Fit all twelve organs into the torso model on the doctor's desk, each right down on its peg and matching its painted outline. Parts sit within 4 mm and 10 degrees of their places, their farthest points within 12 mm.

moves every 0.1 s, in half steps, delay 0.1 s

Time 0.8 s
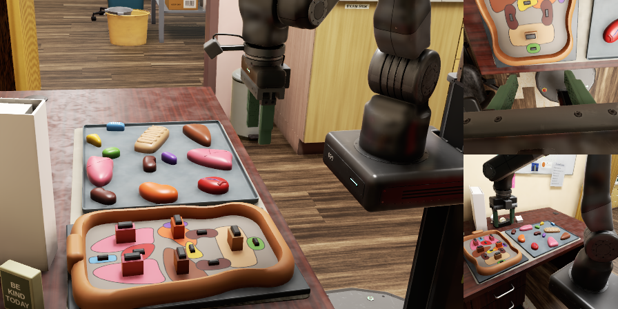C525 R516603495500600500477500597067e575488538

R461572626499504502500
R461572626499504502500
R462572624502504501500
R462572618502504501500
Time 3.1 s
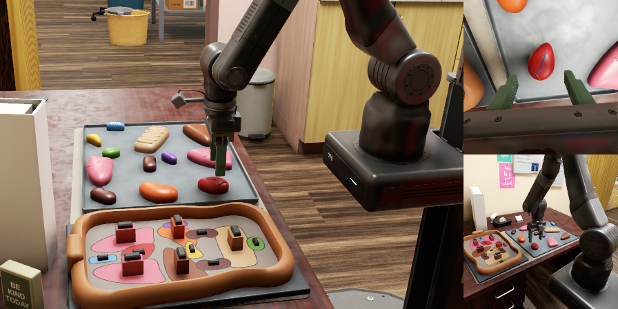C525 R498648548500600500484500599067e537504543

R500514500
R502506501
hold
hold
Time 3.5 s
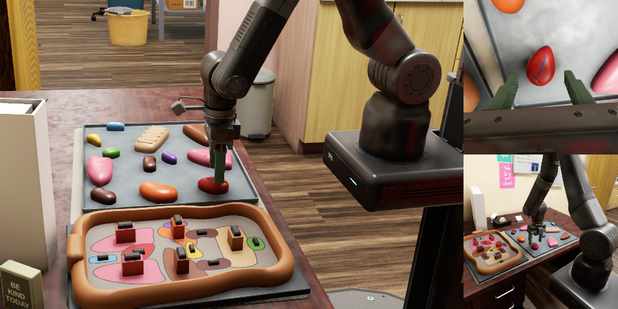C525 R498651548500600500485500599067e533506542

hold
R500512500
R500528500
R500532500
R502528501
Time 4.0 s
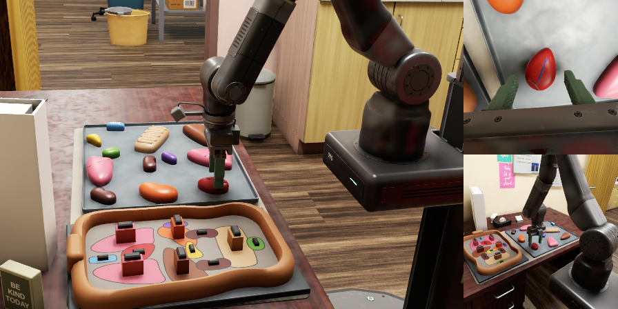C525 R498655548500600500485500599067e530509541

R503518499
R503510499
R502504501
R502502501501498498500
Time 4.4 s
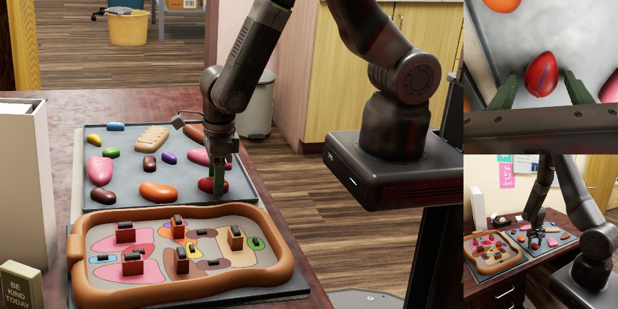C525 R498659548500600500485500599067e527512540

R502500501
R502498501500500500460
R502498501499502502460
R502498501500500500460
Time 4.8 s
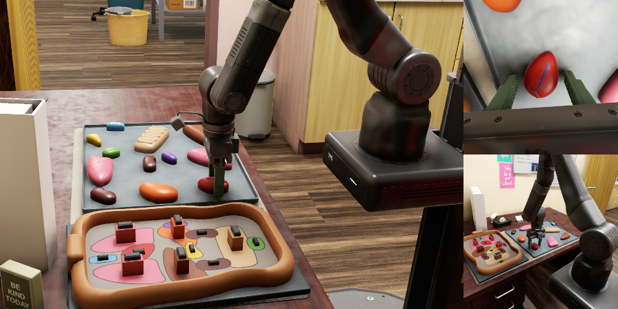C525 R498659548500600500484500599067e526512540

R502498501500500500460
R500500500500500500490
R502500501500500500490
R502498501500500500490
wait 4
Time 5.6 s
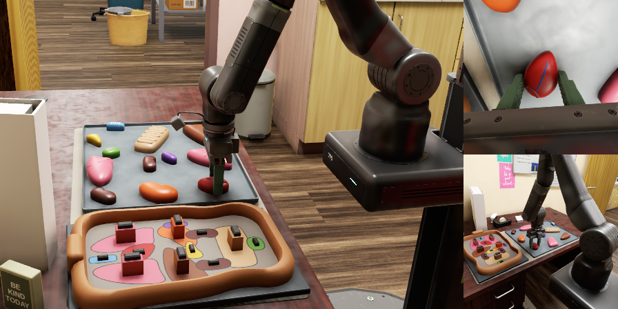C525 R498659548500600500484500599049e526512540

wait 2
R502490501
R502474501
R500446500
R499424497500502500500
R497426491500508500500
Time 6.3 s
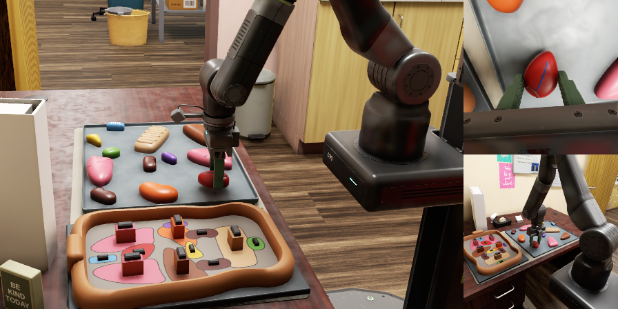C525 R498653548500600500484500599049e531508541

R490444478500518500500
R481468456500536500500
R470488436500554500500
R461498418500568500500
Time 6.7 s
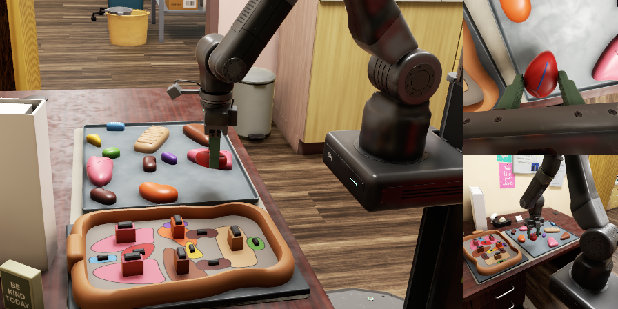C525 R496641542500600500500500600049e541501541

R456500408500578500500
R454498403499584502500
R452498402497584501500
R454498403497584501500
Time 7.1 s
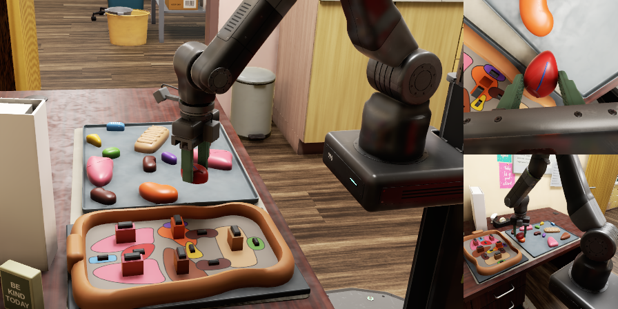C525 R486641523500600501554499584049e538506531

R454498403500584500500
R454500401500584500500
R454500401497584501500
R455502406497582501500
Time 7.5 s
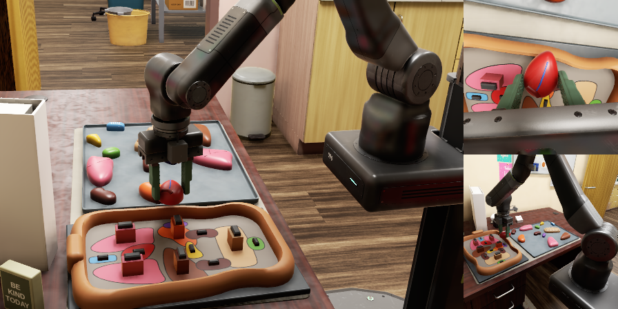C525 R475641501501600501593499536049e534513520

R456504414499576502500
R464506429499562502500
R475506448499548502500
R486504470500530500500
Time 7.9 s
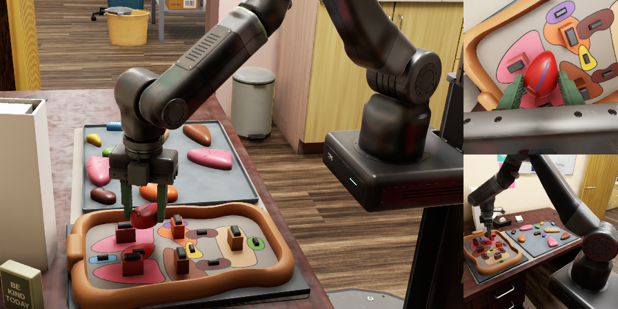C525 R466642482500600500598500481049e530523511

R494500487500514500500
R499498497
hold
hold
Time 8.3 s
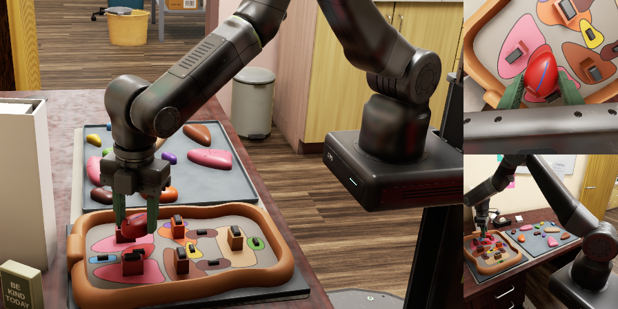C525 R464643477500600500595500467049e529526508

hold
hold
R501498504
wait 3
R500506500498500499500
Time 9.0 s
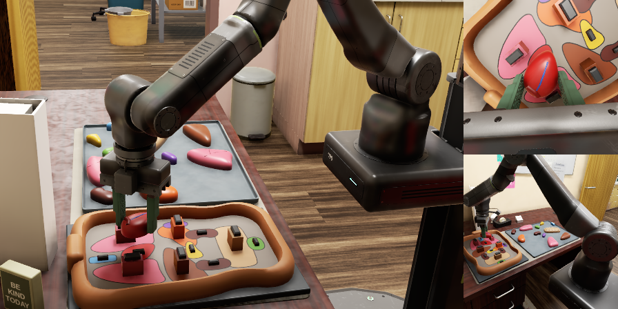C525 R464643478500600500595500468049e529526509

R500514500
R499522502
R499526502
R501528503
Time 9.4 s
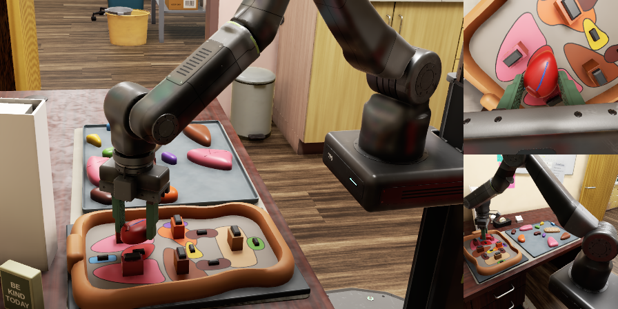C525 R463647478500600499595499468049e528528508

R502526501
R502522501
R501520503
R501518503
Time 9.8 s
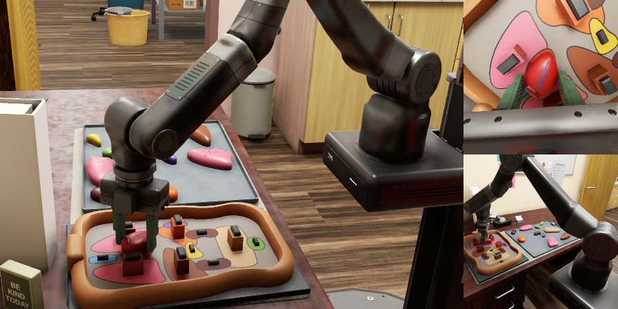C525 R464653477500600500595499468049e526531506

R501516503
R501516503
R501516503
R501516503
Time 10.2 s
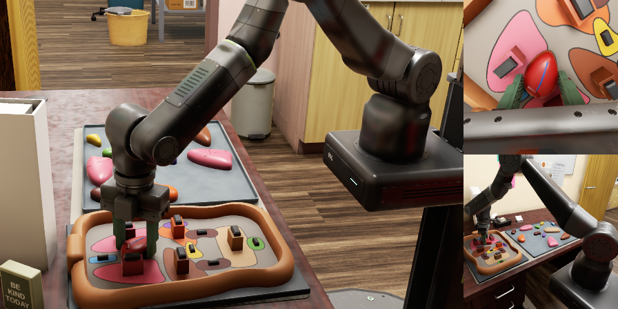C525 R463655477500600499595500467049e525533506

R501516503500500500500
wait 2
R501508503500500500500
R501500503500500500511
R501498503
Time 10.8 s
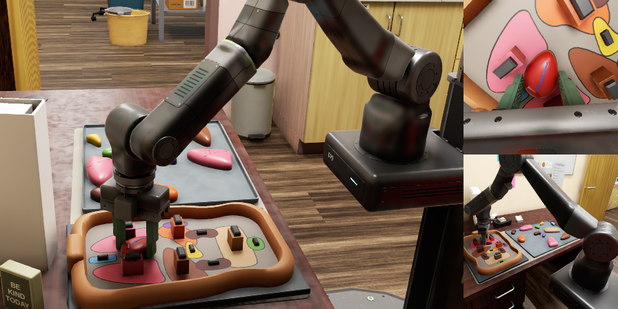C525 R463655477500600499594500467049e525533506

hold
hold
hold
hold
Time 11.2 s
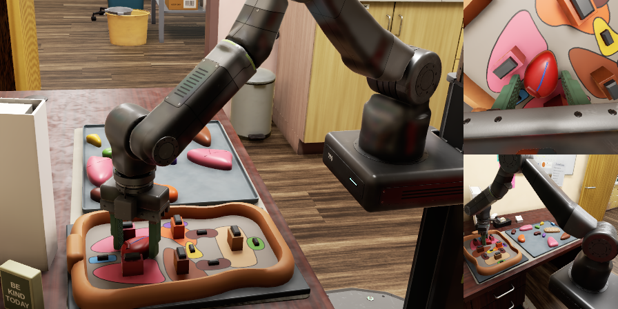C525 R463655477500600499594500467060e525533506

hold
R502486501
R501472503
R501450503
R501436503500500500471
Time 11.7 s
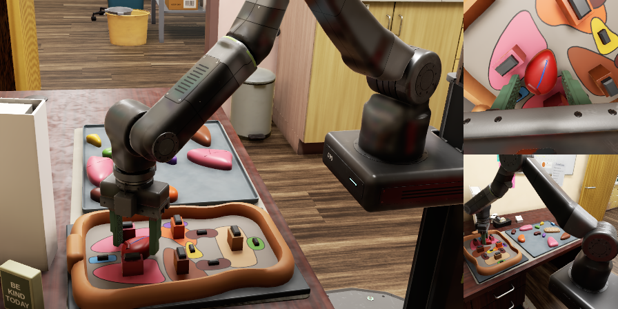C525 R464653477500600499594500467060e526531506

R501448509500498500500
R498470518500494500500
R491486541500484500500
R487494567500476500500
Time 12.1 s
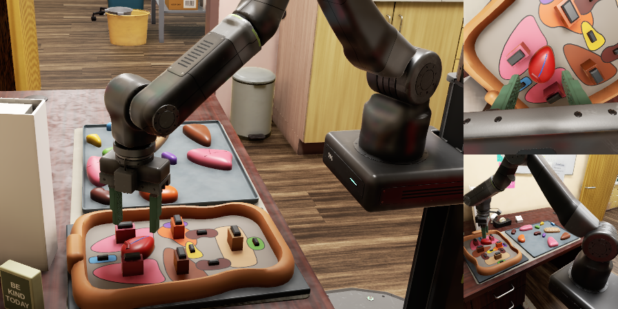C525 R463642479500600499595500469059e529525510

R481500597500466500500
R476500618500456500500
R475498631500452500500
R473498634500450500500
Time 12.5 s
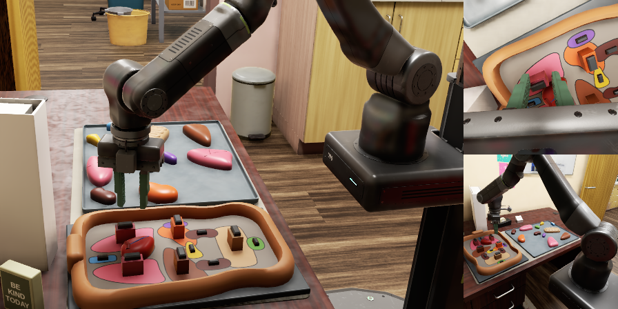C525 R459642499500600499600500494031e525522520

R473500636500450500500
R473500636500450500500
R473500634502450501500
R473498634501450503500
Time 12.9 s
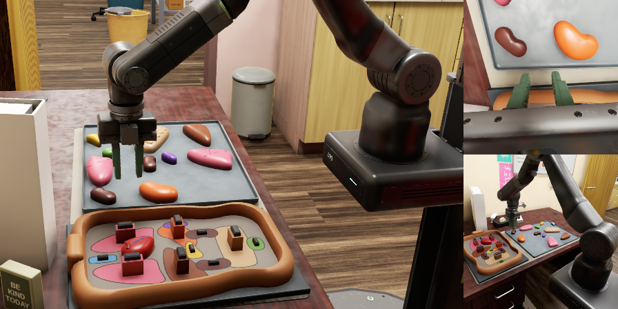C525 R454642524501600499596500526031e520520535

R474498632499450502500
R473500634500450500500
R471500634502450501500
R472500632502448501500
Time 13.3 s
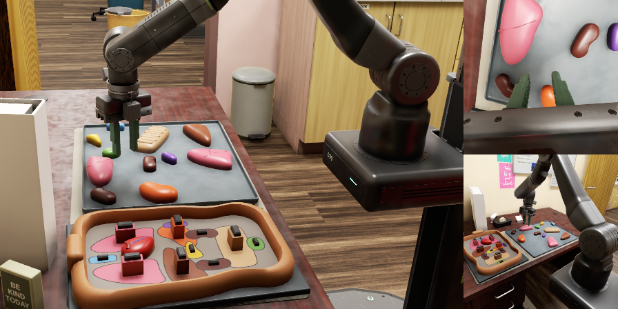C525 R447642558501600499577501564031e515521551

R474498632502448501500
R473500634502450501500
R471502634501450503500
R473508630499450502500
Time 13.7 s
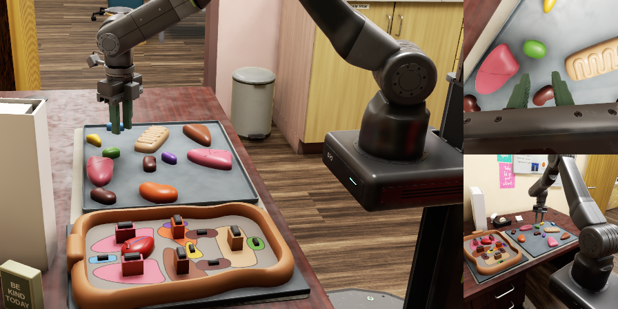C525 R440642587501600499547500588031e510527567

R476518627500452500500
R476528618502454501500
R481532597502462501500
R487530572501472503500
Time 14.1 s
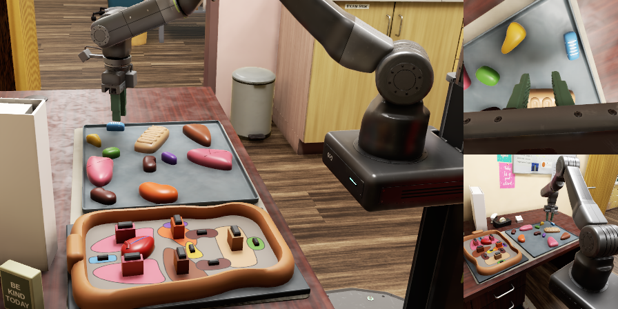C525 R434647615501600499513501599031e505538583

R493520542501484503500
R496508518502492501500
R500500506
R502500501
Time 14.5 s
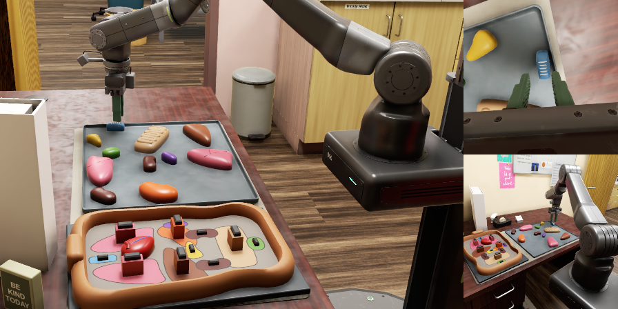C525 R432651626500600499498501600031e503545589

hold
hold
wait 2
R503496497
R504496495
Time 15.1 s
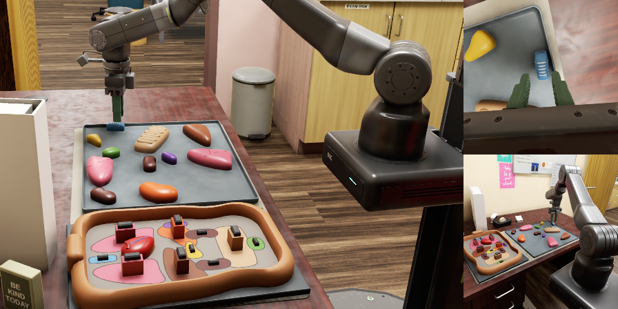C525 R432652626500600500498500600031e502546589

hold
hold
hold
R497502501
R493506502500498500500
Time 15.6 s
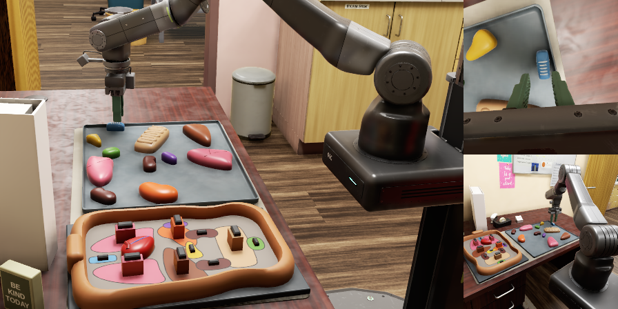C525 R432651626500600500498500600031e503545589

R492508504
R492508504500498500500
R495514503
R497518501
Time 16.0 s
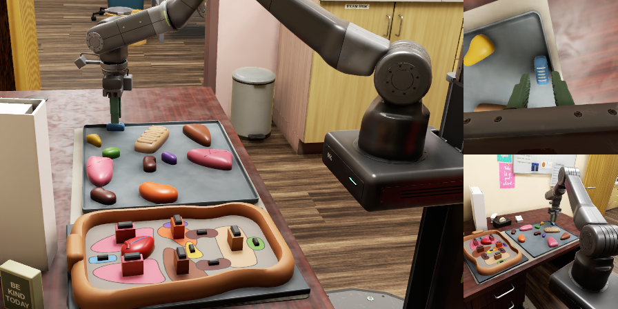C525 R430653627500600500497500600031e501549589

R500512500
R503506499
R502502492
R503500484
